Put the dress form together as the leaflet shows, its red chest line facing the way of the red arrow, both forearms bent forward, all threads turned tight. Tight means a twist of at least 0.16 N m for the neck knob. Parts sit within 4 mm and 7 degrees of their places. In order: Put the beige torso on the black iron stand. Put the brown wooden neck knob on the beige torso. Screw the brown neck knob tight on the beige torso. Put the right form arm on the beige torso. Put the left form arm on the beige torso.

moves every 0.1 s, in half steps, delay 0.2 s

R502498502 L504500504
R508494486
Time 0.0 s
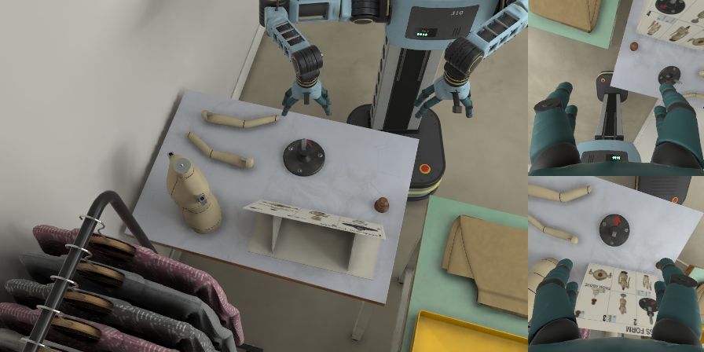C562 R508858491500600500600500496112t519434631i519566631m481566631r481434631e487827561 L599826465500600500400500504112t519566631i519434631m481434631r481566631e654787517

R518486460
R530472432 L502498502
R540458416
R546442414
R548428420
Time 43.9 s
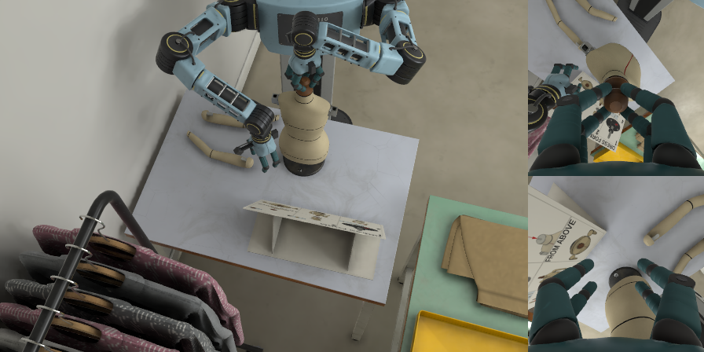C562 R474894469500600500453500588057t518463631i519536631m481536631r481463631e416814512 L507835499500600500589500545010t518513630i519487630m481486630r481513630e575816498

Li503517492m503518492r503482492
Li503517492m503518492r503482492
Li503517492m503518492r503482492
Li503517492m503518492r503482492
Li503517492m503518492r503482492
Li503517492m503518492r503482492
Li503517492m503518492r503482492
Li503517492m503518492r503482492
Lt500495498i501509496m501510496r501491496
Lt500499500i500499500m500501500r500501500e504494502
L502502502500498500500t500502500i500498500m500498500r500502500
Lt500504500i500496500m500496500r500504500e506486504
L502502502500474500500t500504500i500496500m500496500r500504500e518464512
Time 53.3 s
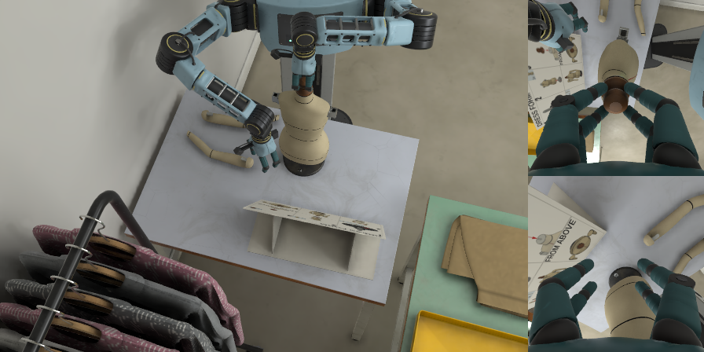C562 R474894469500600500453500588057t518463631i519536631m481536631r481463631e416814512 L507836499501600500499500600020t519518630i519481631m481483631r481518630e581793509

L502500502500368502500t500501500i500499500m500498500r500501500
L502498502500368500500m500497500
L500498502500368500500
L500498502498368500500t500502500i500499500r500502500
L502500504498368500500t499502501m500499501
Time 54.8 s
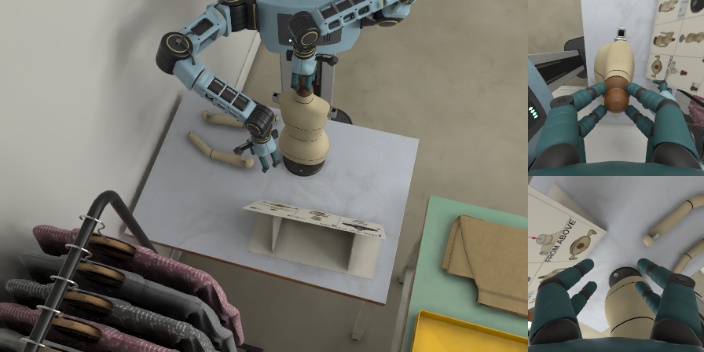C562 R474894470500600500453500588057t518463631i519536631m481536631r481463631e416814512 L507836499500600500495500400025t518521631i519480631m481479631r481521631e577774530

L502500502500368500500e498500502
L502500504500368500500e500500498
L502498504500368502500e502502496
L502500502500392500500e500500498
L502500502500436500500
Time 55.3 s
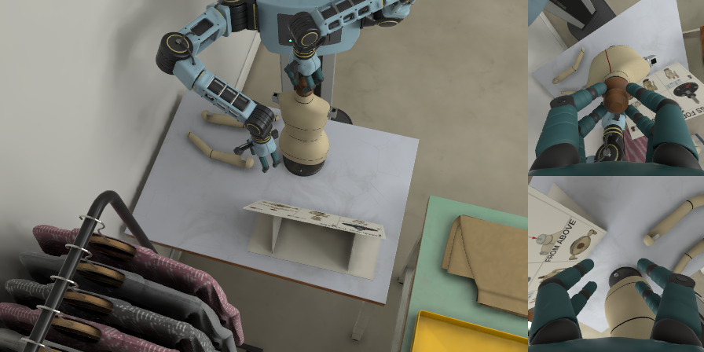C562 R474894469500600500453500588057t518463631i519536631m481536631r481463631e416814512 L507836499500600500583500444025t518521631i519480631m481479631r481521631e577774530

hold
hold
hold
Lt500495500i500504500m500506500r500494500
hold
Lt500495500i500504500r500494500
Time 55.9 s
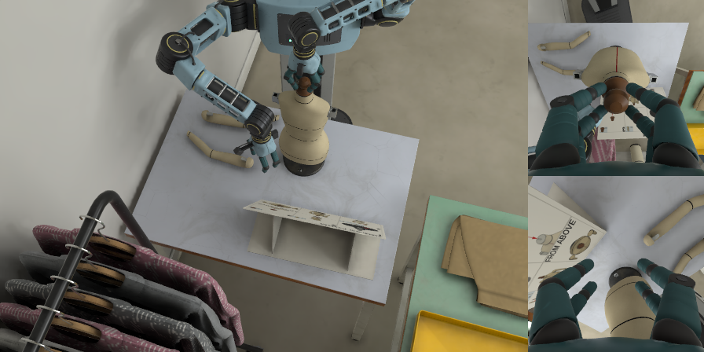C562 R474894469500600500453500588057t518463631i519536631m481536631r481463631e416814512 L507836499500600500595500469025t518521631i519480631m481479631r481521631e576774530

L502498502498502500500t500495500i500504500m500506500r500494500
Lt500499500i500504500m500501499r500499499
L502498502500510500500t500499500i500501500m500503499r500497499
L500500504500546500500t500495498i500508497m500510496r500490496
L502500502500590500500t500489496i500514494m500517493r500483493
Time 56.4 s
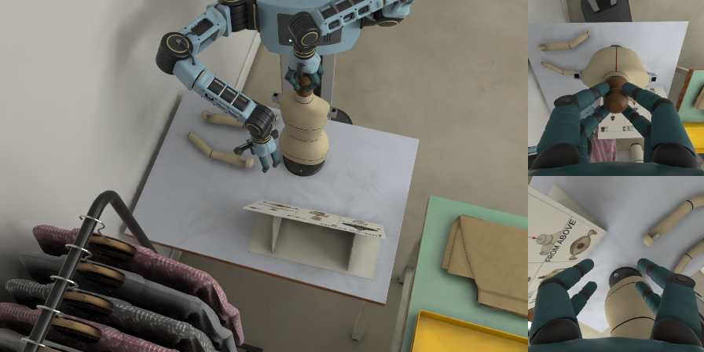C562 R474894469500600500453500588057t518463631i519536631m481536631r481463631e416814512 L507836499501600499595499468015t518516632i519484631m481484632r481516632e576774530

L502500502500620500500t500487494i500519491m500520491r500479490
L502498502500630500500r500480491
L502498502500630500500
L502498504500632500500
L502498504500632500500i500518492
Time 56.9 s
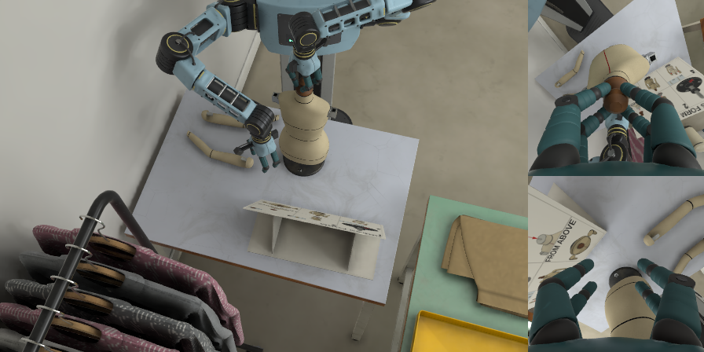C562 R474894469500600500453500588057t518463631i519536631m481536631r481463631e416814512 L507836499500600500548500412011t519513630i519485630m481487631r481513631e580780522

L502498504500632500500e504534466
L502498502500632500500
L502498502500632500500
L502498502500632500500
L502498502500630500500e498532472
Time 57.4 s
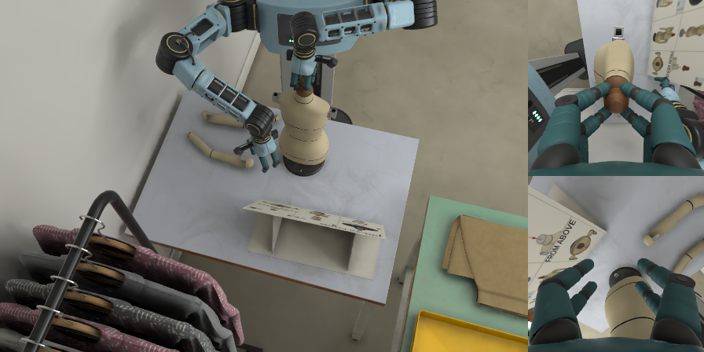C562 R474894469500600500453500588057t518463631i519536631m481536631r481463631e416814513 L507836499500600500450500413011t520513630i519485630m481488630r481512631e582788514

L502498502500630500500
L502498502500632500500
L502498502500632500500
L502498502500632500500i501518492m501516493r501483492
L502498502500632500500e494530480
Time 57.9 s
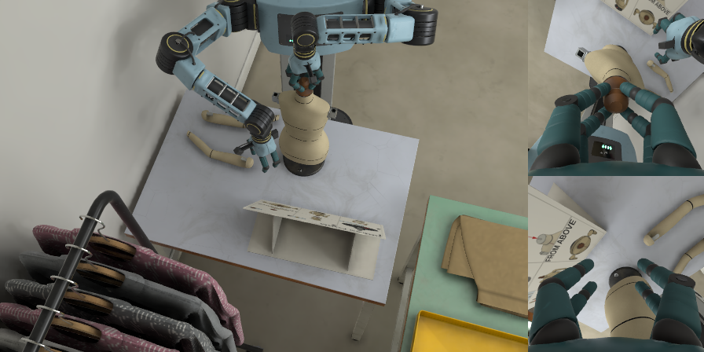C562 R474894469500600500453500588057t518463631i519536631m481536631r481463631e416814513 L507836499500600500400500497011t520513630i519485630m481488630r481512630e582796507

L500498502500632500500i501519491m501516493r501483492
L500498502500632500500e496512492
L500498504500632500500e498510494
L502498502500632500500e500498502
L502498504500632500500e500504498
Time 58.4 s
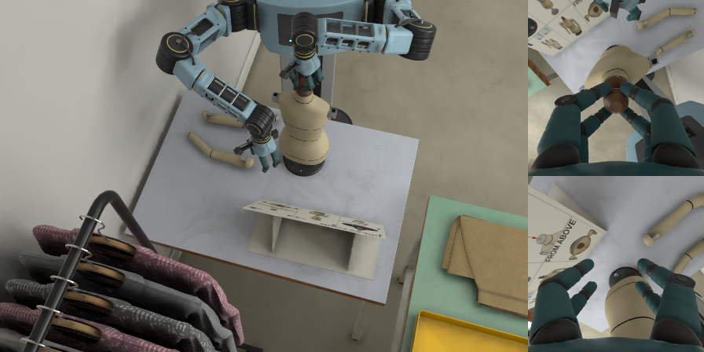C562 R474894469500600500453500588057t518463631i519536631m481536631r481463631e416814512 L507836499500600500446500584011t520513630i519485630m481488630r481512631e581800504

L502498502500632500500i501518492m501516493r501483492e500498502
L500498504500632500500i501518492m501516493r501483492e498504498
L500498502500632500500i501519491m501516493r501483492e500498500
L500498504500624500500t498490496i501519491m501516493r501483492e498502498
L502498504500586500500i501519491m501516493r501483492
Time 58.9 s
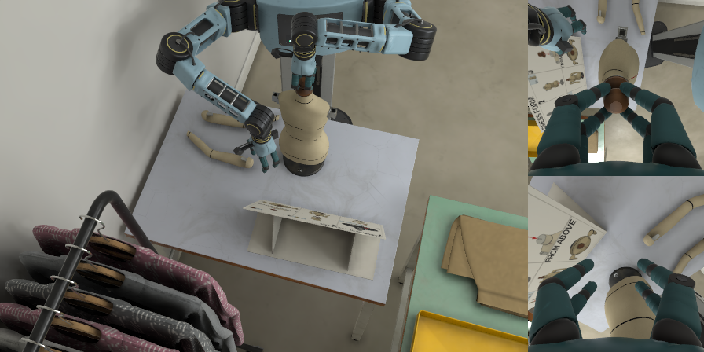C562 R474894469500600500453500588057t518463631i519536631m481536631r481463631e416814513 L507836499500600500543500590011t520513630i519485630m481488630r481512630e581801504

L502498504500544500500i501519491m501516493r501483492
Li501519491m501516493r501483492
Li501519491m502516493r502483492
Li502519491m502516493r502483492
Li502519491m502516493r502483492
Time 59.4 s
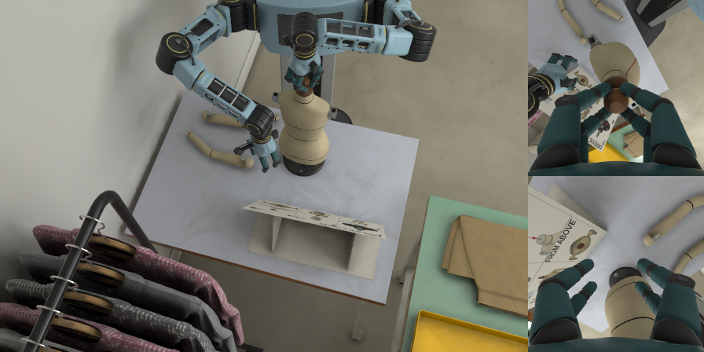C562 R474894469500600500453500588057t518463631i519536631m481536631r481463631e416814513 L507836499500600500580500559011t519513630i519485630m481488631r481512630e581801504

Li502519491m502516493r502483492
Li502519491m502516493r502483492
Li502519491m502516493r502483492
Li502519491m502516493r502483492
Li502519491m502516493r502483493
Li502519491m502516493r502483493
Li502519491m502516493r502483492
Li502519491m502516493r502483492
Lt499495498i501510496m501508497r501491497
Lt500501500i500501500m500501500r500501500
L502498504500498500500t500502500i500498500m500498500r500502500
Lt500504500i500496500m500496500r500504500
L502498504500474500500t499506500i500494500m500493500r500507500
L502498504500432500500t499506501i500494500m500492500r500507500
L500498504500394500500i500496500m500493500e504474516
L500500502500374500500t500501500i500500501m500496500r500502500
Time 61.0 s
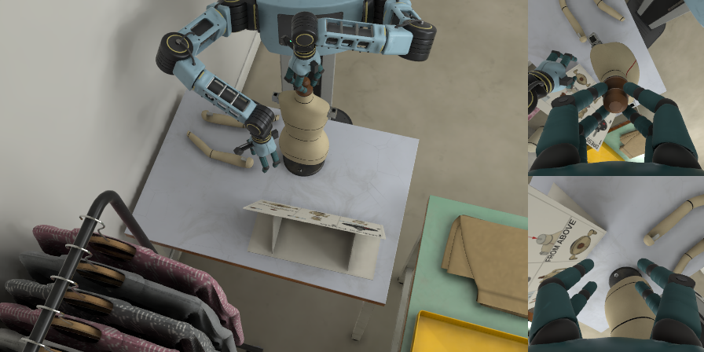C562 R474894469500600500453500588057t518463631i519536631m481536631r481463631e416814513 L507836499500600500570500572024t519519631i519479631m481481631r481519631e581800505

L502498502498368502500i500501500m500499500
L502498502498368502500m500501500e506466524
L504498502498368500500
L502500502500368500500
L502498504500368502500e500466528
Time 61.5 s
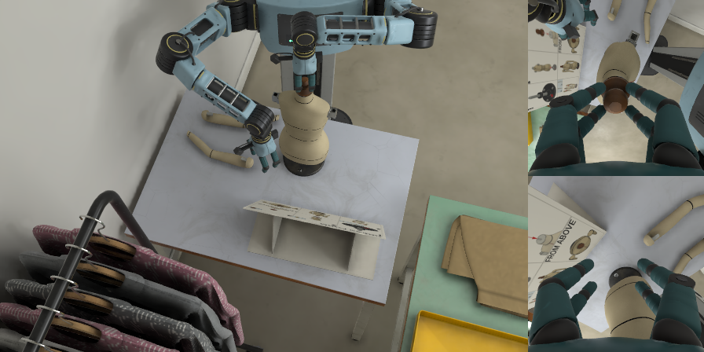C562 R474894469500600500453500588057t518463631i519536631m481536631r481463631e416814512 L507836499501600500477500597025t519520631i519479631m481478631r481521631e582793510

L502498504500368502500
L502498502498368500500
L502500502500368500500e494466532
L500500502500368500500
L502498502498368500500
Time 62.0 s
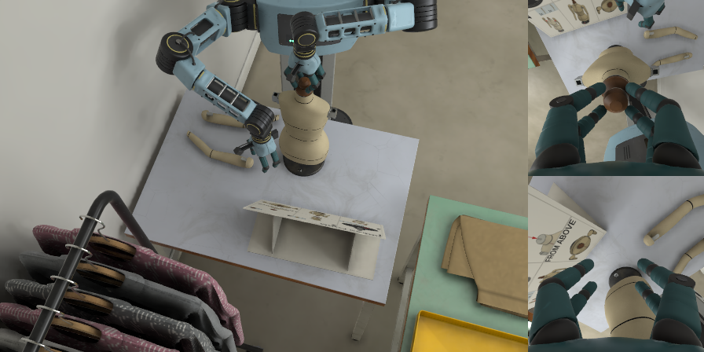C562 R474894469500600500453500588057t518463631i519536631m481536631r481463631e416814512 L507836499500600500405500531025t519520631i519479631m481479631r481521631e581785516

L502498502498368500500e490466538
L502498504498368500500
L502498504500368500500
L502498504500368500500e480468544
L502498502500368500500e482474540
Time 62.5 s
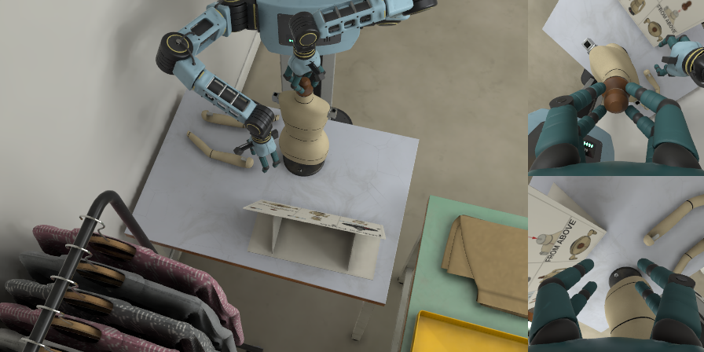C562 R474894469500600500453500588057t518463631i519536631m481536631r481463631e416814512 L507836499500600500424500435025t519520631i519479631m481479631r481521631e579777525

L502498502498368500500e488486522
L502498502498368500500e494496508
L502500500500368500500e498498502
L502500500500368500500e498500500
L502500502500368500500e500502496
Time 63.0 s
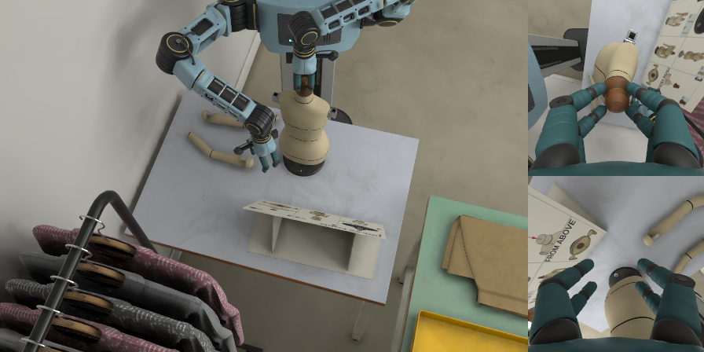C562 R474894469500600500453500588057t518463631i519536631m481536631r481463631e416814512 L507836499500600500517500401025t519520631i519479631m481479631r481521631e577774530

L500500504500368500500e500502496
L502500504500368500500e498498504
L502498504500392500500
L502498502500436500500
hold
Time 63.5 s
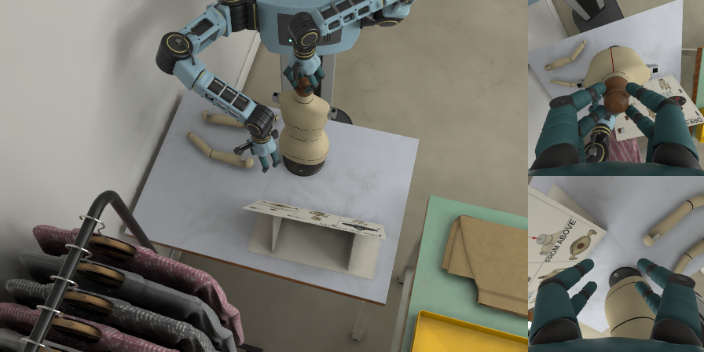C562 R474894469500600500453500588057t518463631i519536631m481536631r481463631e416814512 L507836499501600500592500460025t519520631i519479631m481479631r481521631e576773531

hold
hold
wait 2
Lt500496500i500505500m500505500r500495500
hold
L502500504498502500500m500505500r500495500
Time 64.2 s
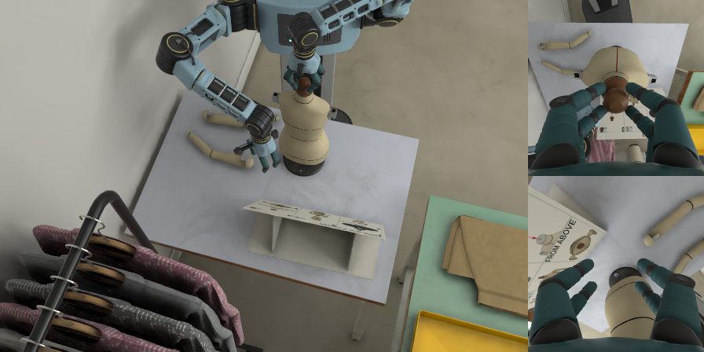C562 R474894469500600500453500588057t518463631i519536631m481536631r481463631e416814512 L507836499501600500596500470025t519520631i519479631m481479631r481521631e575773532

Lt500496500i500505500m500505500r500495500
Li500504500m500505500r500498500
L502498502500508500500t500496501i500505500m500500499r500500499
L502500502500546500500t500499499i500504498m500505498r500495498
L502500502502590500500t500494497i500511495m500512495r500486495
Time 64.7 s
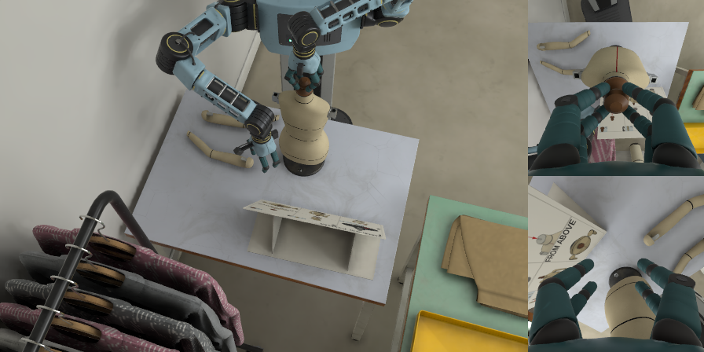C562 R474894469500600500453500588057t518463631i519536631m481536631r481463631e416814512 L507836499501600499595499469014t519515631i519485631m481484632r481517632e576773532

L502500502500620500500t499493496i500513494m500515494r500483494
L502500502500630500500t499492497i500514494m500515494r500482493
L502498502500630500500t499492497i500515493m500517493r500481492
L502498502500630500500t500491496i500517492m500518492r500480491
L502498502500630500500
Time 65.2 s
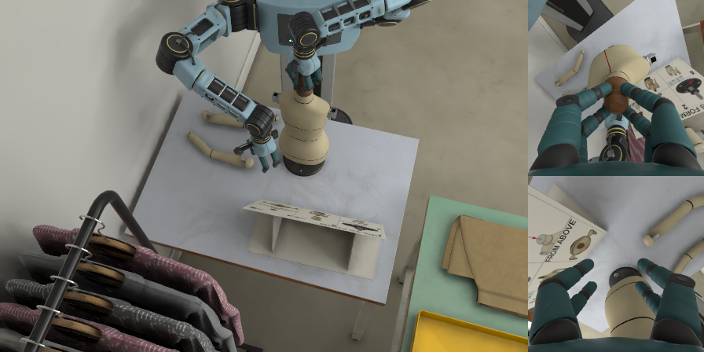C562 R474894469500600500453500588057t518463631i519536631m481536631r481463631e416814512 L507836499500600499549499413010t519513630i519487630m481486630r481515631e580779523

L500498504500632500500m500518492e506532464
L500498504500632500500i500516493
L500498504500632498500
L500498504500632498500
L500498504500632500500
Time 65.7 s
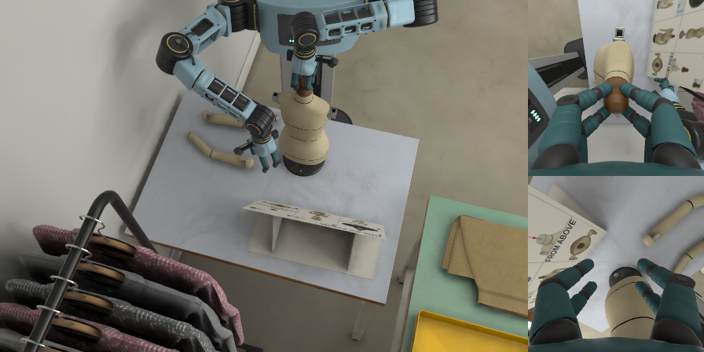C562 R474894469500600500453500588057t518463631i519536631m481536631r481463631e416814512 L507836499500600500452500412008t519512629i519488630m481486630r481515631e582787515

L502498504500632500500e500534472
L502500504500630500500
L500500504500630500500
L500498504500632498500
L502498504500632500500e494530480
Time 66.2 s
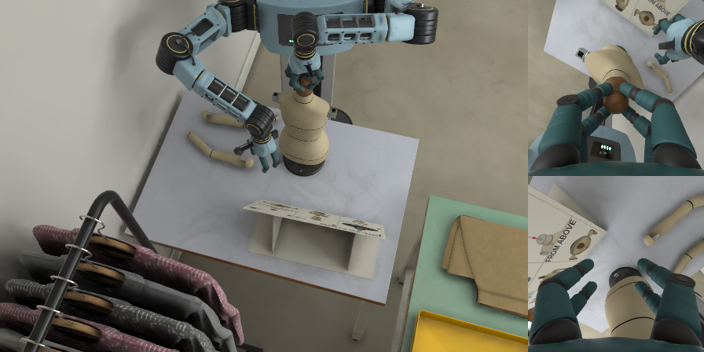C562 R474894469500600500453500588057t518463631i519536631m481536631r481463631e416814513 L507836499500600500400500495008t519512629i519488630m481486630r481515631e582794508

L502500504500632500500
L502500504500630500500e494526484
L502498504500632500500e496514492
L502498504500632500500e498506496
L504498504500632500500e500500500
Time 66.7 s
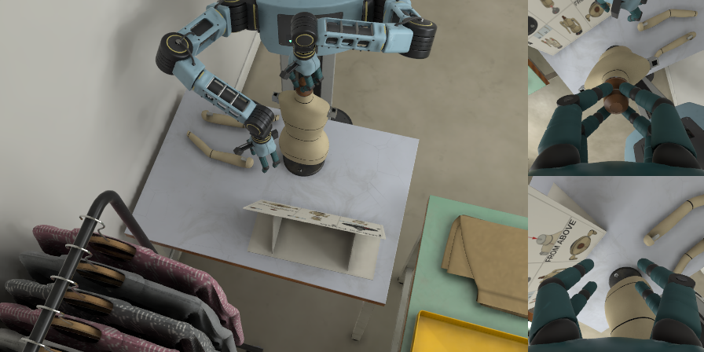C562 R474894469500600500453500588057t518463631i519536631m481536631r481463631e416814513 L507836499500600500444500583007t519512629i519488630m481486630r481515631e581800504

L504500504500632500500e500502498
L504500504500632500500e500500500
L502498504500632500500e500504498
L502498502500624500500e500498502
L502498502500586500500
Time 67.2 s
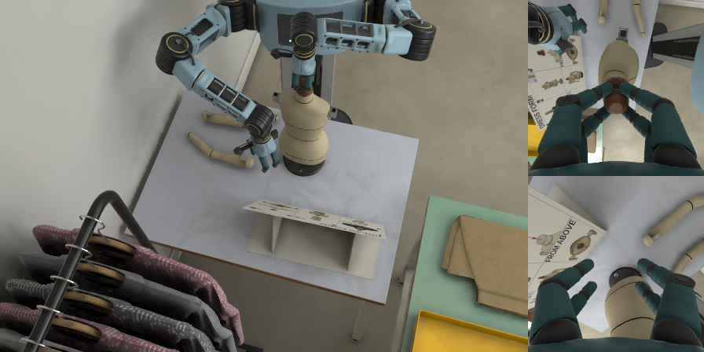C562 R474894469500600500453500588057t518463631i519536631m481536631r481463631e416814513 L507836499500600500541500591007t519512629i519488630m481486630r481515631e581800504

hold
L502498502500512500500
Lt499497499i500510496m500512495r500485494
hold
Lt499498500i500507497m500509497r500489496
